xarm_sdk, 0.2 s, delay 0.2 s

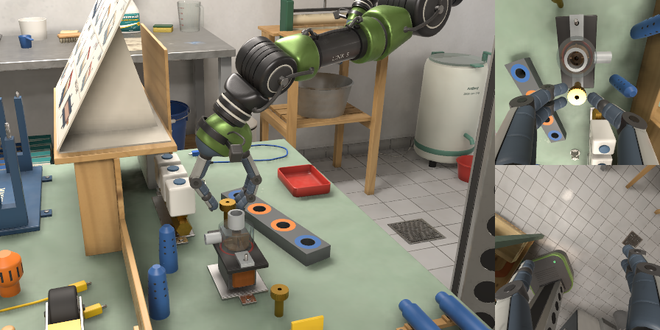R 327 -443 171, 16 -6 -99, -24 -97 2, 126, tips 0 -75 146, 12 74 147, -12 74 147. L 396 583 125, -3 -1 -100, 88 47 -3, 29, tips 0 24 145, 12 -23 146, -12 -23 146. Base. Camera 121 1376 548, 27 -88 -39, -96 -29 1
right.set_servo_cartesian([327.0, -442.5, 171.4, 178.6, -9.7, -13.5])
right.set_gripper_position(850)
right.move_thumb(0.0, -74.8, 145.6)
right.move_index(11.5, 73.6, 146.7)
right.move_middle(-11.5, 73.6, 146.7)
left.set_servo_cartesian([396.1, 583.5, 125.4, -178.3, -0.2, 118.0])
left.set_gripper_position(198)
left.move_thumb(0.0, 23.8, 145.2)
left.move_index(11.5, -22.7, 146.4)
left.move_middle(-11.5, -22.7, 146.0)
base.move(0.0, 0.0, 0.0)

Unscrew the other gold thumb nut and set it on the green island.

right.set_servo_cartesian([326.6, -441.6, 172.0, 178.5, -9.8, -13.5])
left.set_servo_cartesian([396.6, 583.6, 136.9, -175.3, 0.3, 74.3])
left.set_gripper_position(195)
left.move_thumb(0.0, 23.5, 144.8)
left.move_index(11.5, -22.6, 146.5)
left.move_middle(-11.5, -22.4, 146.1)
base.move(0.1, 0.0, 0.0)
